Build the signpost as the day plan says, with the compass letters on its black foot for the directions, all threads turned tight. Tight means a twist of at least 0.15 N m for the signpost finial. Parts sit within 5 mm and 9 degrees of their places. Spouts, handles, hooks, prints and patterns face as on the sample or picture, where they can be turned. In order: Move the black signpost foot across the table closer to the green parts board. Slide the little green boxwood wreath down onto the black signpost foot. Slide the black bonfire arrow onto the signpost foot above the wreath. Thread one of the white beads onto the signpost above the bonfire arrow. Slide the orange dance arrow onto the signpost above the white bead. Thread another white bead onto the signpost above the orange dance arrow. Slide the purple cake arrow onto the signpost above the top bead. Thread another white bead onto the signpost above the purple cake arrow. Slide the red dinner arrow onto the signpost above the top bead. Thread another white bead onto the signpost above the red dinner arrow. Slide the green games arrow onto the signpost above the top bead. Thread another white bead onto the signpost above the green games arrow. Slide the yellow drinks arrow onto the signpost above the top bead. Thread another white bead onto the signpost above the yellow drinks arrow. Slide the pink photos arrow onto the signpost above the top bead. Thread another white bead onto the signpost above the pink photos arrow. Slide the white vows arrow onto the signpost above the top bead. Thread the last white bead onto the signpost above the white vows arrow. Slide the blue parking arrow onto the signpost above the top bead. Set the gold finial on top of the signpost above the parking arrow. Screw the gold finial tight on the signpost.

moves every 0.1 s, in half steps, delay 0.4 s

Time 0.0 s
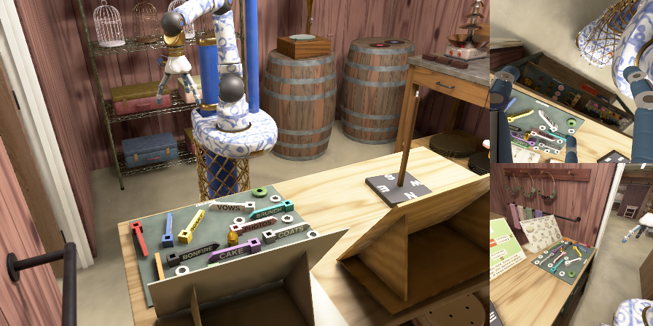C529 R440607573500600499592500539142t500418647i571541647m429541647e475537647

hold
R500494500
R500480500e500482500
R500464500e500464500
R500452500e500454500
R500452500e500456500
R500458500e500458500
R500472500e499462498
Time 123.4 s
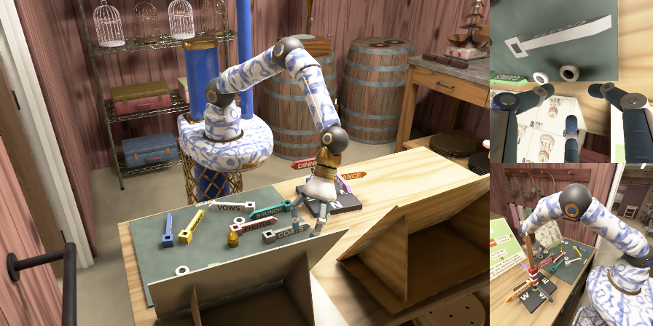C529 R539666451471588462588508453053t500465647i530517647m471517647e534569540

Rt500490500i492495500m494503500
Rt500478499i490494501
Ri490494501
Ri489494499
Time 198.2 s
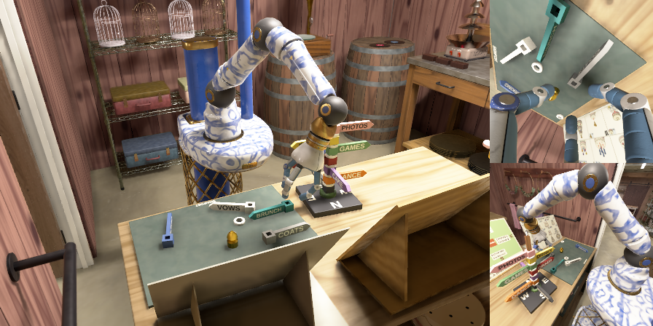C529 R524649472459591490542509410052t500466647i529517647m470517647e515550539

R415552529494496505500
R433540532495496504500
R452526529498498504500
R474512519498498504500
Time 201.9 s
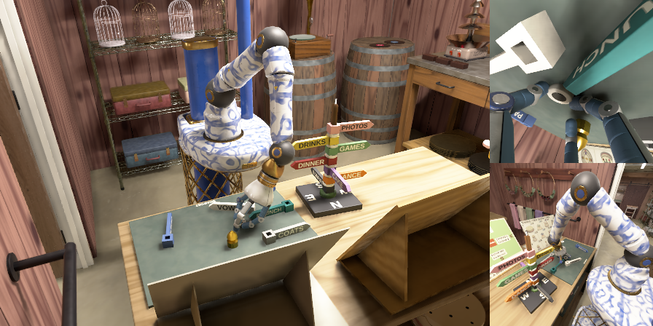C529 R494678479454587482547506412042t500459647i502505643m465520647e518556535

R502496499
R500488500
R500468500i500497500
R500444500499504498500i499497499
R505418503497520490500
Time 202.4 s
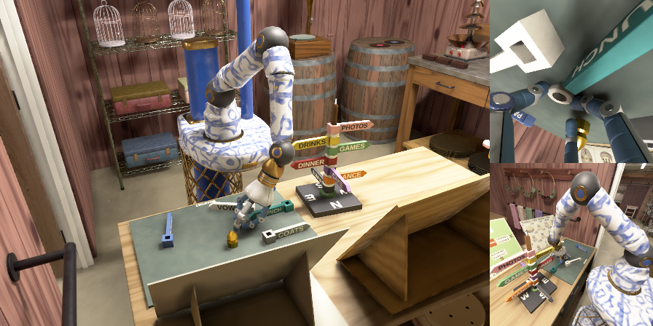C529 R494678479454587482547506412043t500458647i502505643m465520647e518556535

R512400505493538482500
R519394508495550478500
R527392511497556477500
R533394515497560477500
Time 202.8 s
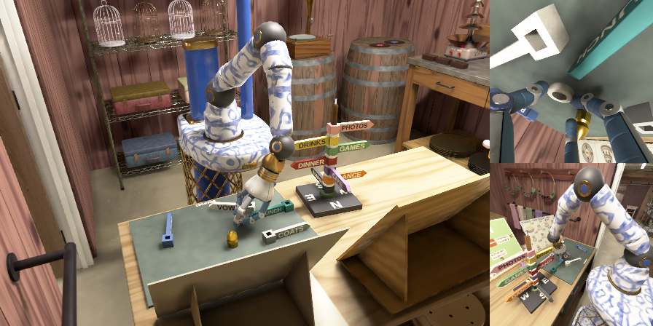C529 R494669479455587482545505411044t500458647i504505644m465520647e513548539

R538396518496562480500
R542398520500562482500
R548400520503562485500
R552402525504564486500
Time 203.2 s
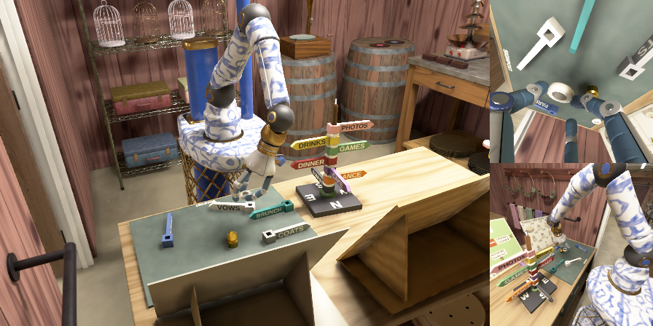C529 R499648481465593493511497401044t500458647i504505644m465520647e502538547

R554408528505562488500
R558410530510564490500
R561414530511562491500
R566418533513562494500
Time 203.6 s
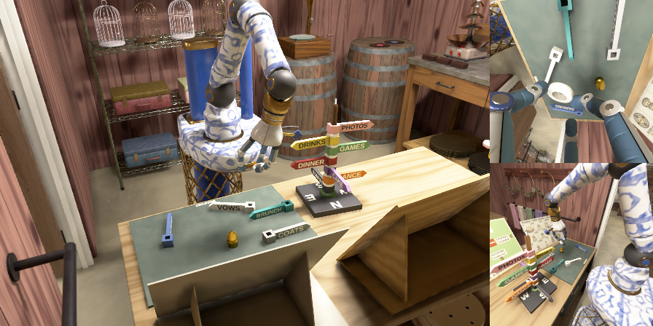C529 R508627485476597506467498405044t500458647i504505644m465520647e498534553

R570420538515564496500
R574428540516564497500
R578434542518562500500
R584442545521562503500
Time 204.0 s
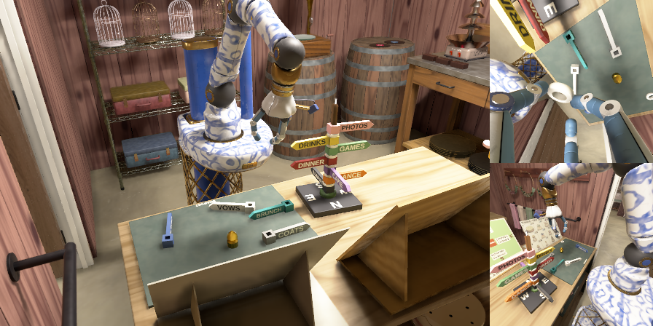C529 R520608492489598519430506429044t500458647i504505644m465520647e498533555

R586452548522560505500
R592464551525560505500
R589476551525558505500
R574490543522546505500
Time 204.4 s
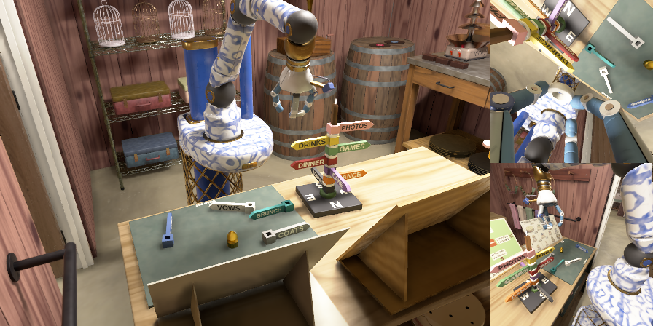C529 R535593501501595532407513467044t500458647i504505644m465520647e502534554

R554498531517532504500
R530502517510518502500
hold
R501500502
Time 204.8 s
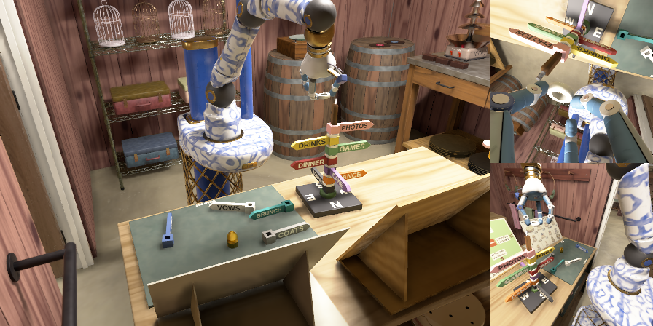C529 R553586512513589545401510509044t500458647i504505644m465520647e506536555

hold
R500504500
R501520502503500503500
R503536500502500506500
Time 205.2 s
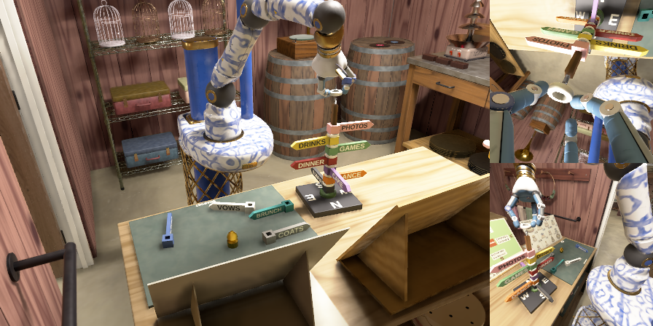C529 R559586515517586548402507520044t500458647i504505644m465520647e507536555

R503538500
R500530500
R498524501
R500526500
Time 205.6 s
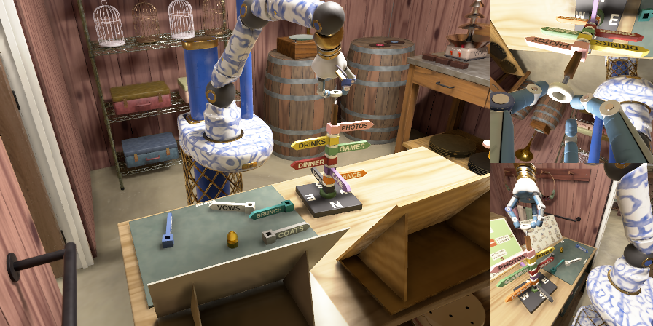C529 R559589515516586549402506520044t500458647i504505644m465520647e508537554

R500532500
R499538498
R499548498
R500552500
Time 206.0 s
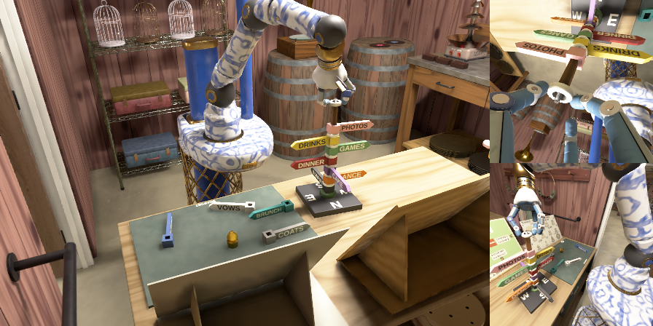C529 R559595515515586549402505520044t500458647i504505644m465520647e509537554

R498544501
R498528501
R500514500
hold
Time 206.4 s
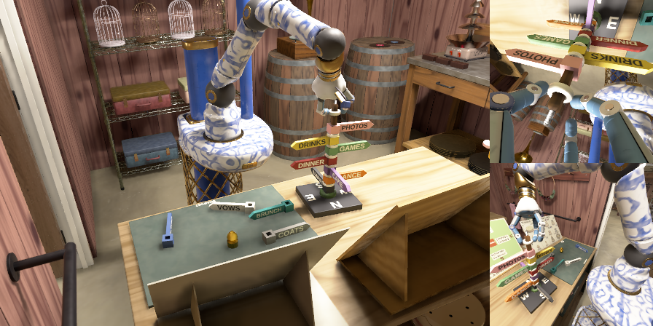C529 R559604515514586549402505520044t500458647i504505644m465520647e510538553

hold
R500500500
hold
hold
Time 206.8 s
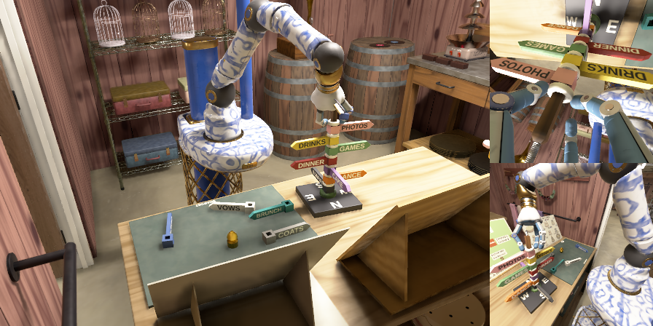C529 R559610515514586549402505520044t500458647i504505644m465520647e511539553

Rt500491501i502501500m501499500
hold
Rt500491500
Rt500493499i502501500m501500500
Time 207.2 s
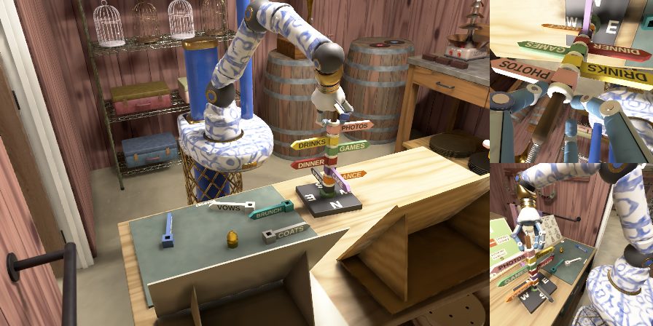C529 R559610515514586549402505520044t500458647i504505644m465520647e511539553

Ri503501500
Rt500498499i503500500
Ri503500500
Rt500501500i503500500
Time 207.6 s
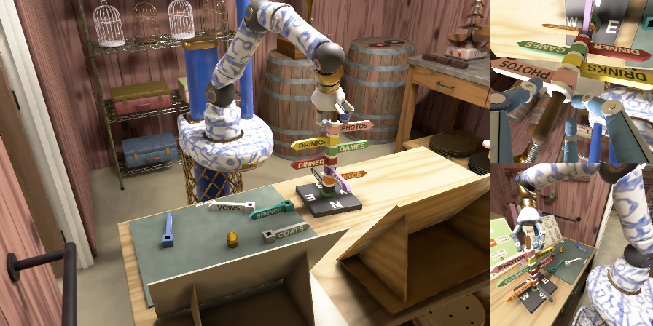C529 R559610515514586549402505520052t500447648i506506644m465520647e511539553

Rt500501500i503501500
Ri503501501
Ri504502501
Ri504502501
R500496497i511506502
R498484481
R490472466
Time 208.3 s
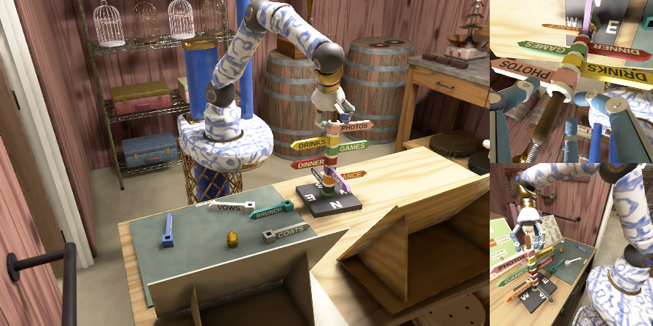C529 R559610515514586549402505520056t500446647i512507644m466520647e511539553

R472470456
R452478457501504502500
R426506470498520501500
R409536484494538502500e459466529
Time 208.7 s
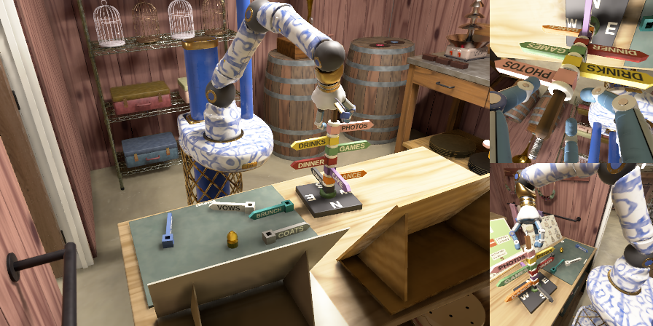C529 R559607512514586549402505520063t500446647i521512646m466520647e511540551

R402554495491548505500
R405562498489552506500
R408568498491554508500
R413570502491552508500
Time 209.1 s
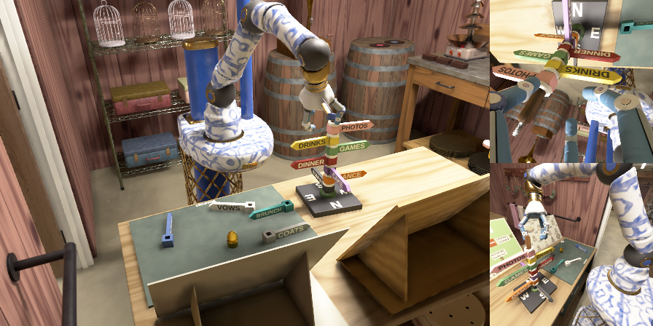C529 R545608505520587545406505534064t500446647i522513646m466520647e505537551

R415576500492554509500
R419576499493552511500
R421578498493552511500
R426580499495552509500
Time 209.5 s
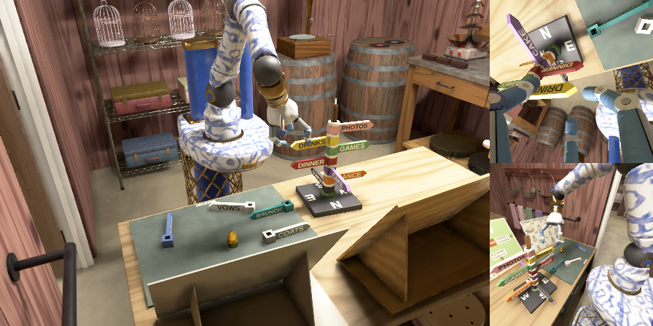C529 R526622504531590530425504566064t500446647i522513646m466520647e496531558

R426582499496552511500
R428586497497552513500
R434588495497552513500
R438586494497552513500
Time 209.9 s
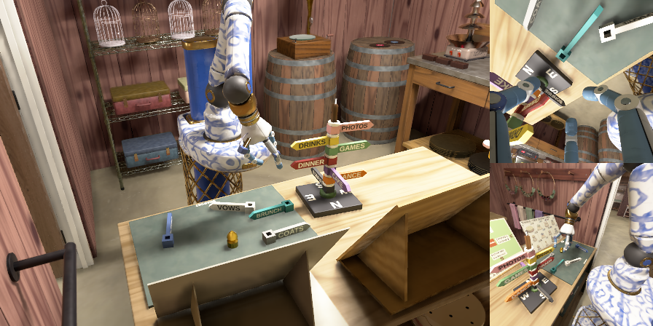C529 R510639503534593514455503589064t500446647i522513646m466520647e493530558

R452572493498542510500
R466554494498530507500
R482530497498516504500
hold
